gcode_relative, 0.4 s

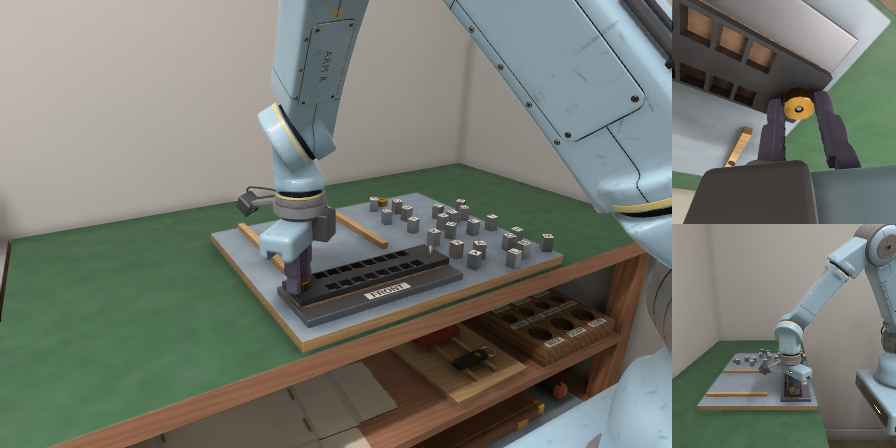R 487 144 59, 0 0 -100, -65 76 0, 25. Camera -37 391 363, 81 -46 -37, -50 -87 0

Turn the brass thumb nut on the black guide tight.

G91 G1 X-5.4 Y-2.9 Z0.1 A0.1 B-0.1 C-32.0 S14.8
